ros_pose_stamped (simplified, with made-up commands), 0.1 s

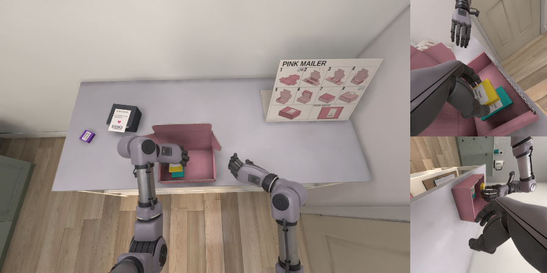R 373 -150 900, 77 7 -64, -5 100 4, 40, tips 15 19 124, 23 74 125, 5 74 125, -13 74 121, -34 75 109. L 386 115 866, 0 -4 -100, -1 100 -4, 49, tips 15 -12 125, 23 -76 125, 5 -77 125, -13 -76 122, -33 -71 109. Base. Camera 216 -2 1605, 36 -1 -93, -3 -100 0
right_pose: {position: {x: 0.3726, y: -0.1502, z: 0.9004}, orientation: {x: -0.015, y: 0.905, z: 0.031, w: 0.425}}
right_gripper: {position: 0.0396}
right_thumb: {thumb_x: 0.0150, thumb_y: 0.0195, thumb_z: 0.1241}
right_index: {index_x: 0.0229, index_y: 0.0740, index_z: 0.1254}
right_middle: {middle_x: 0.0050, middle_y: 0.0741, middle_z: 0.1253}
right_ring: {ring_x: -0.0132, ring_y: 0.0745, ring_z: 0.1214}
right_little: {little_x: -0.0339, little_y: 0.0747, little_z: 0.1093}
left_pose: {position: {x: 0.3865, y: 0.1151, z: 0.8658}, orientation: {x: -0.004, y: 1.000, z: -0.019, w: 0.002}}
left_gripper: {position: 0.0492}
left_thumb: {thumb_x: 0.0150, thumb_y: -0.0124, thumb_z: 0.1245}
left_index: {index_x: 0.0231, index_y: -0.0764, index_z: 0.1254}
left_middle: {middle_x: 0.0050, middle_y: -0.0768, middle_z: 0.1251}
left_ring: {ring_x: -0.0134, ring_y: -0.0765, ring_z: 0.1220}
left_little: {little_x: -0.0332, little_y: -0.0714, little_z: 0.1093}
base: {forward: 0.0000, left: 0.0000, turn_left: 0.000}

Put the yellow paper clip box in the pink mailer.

right_pose: {position: {x: 0.3723, y: -0.1505, z: 0.9004}, orientation: {x: -0.016, y: 0.904, z: 0.031, w: 0.426}}
right_gripper: {position: 0.0393}
right_thumb: {thumb_x: 0.0151, thumb_y: 0.0194, thumb_z: 0.1241}
right_index: {index_x: 0.0234, index_y: 0.0740, index_z: 0.1253}
right_ring: {ring_x: -0.0127, ring_y: 0.0745, ring_z: 0.1213}
right_little: {little_x: -0.0338, little_y: 0.0745, little_z: 0.1093}
left_pose: {position: {x: 0.3861, y: 0.1152, z: 0.8349}, orientation: {x: -0.009, y: 1.000, z: -0.003, w: 0.001}}
left_gripper: {position: 0.0343}
left_thumb: {thumb_x: 0.0154, thumb_y: -0.0264, thumb_z: 0.1233}
left_index: {index_x: 0.0222, index_y: -0.0692, index_z: 0.1244}
left_middle: {middle_x: 0.0050, middle_y: -0.0729, middle_z: 0.1242}
left_ring: {ring_x: -0.0133, ring_y: -0.0737, ring_z: 0.1219}
left_little: {little_x: -0.0336, little_y: -0.0712, little_z: 0.1093}
base: {forward: -0.0001, left: 0.0001, turn_left: 0.000}
